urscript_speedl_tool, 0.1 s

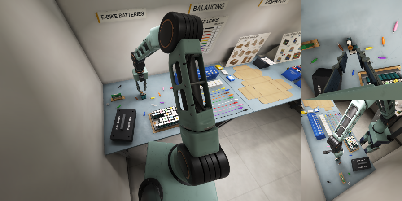R -71 627 537, 0 100 0, 95 0 32, 34. Base. Camera 752, 0 83 56, 100 0 0

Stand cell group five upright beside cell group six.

speedl(in_tool([0.018, -0.006, 0.059, -0.04, -0.02, 0.10]), a=5)
rq_move(193)
set_base([0.000, 0.000, 0.00])
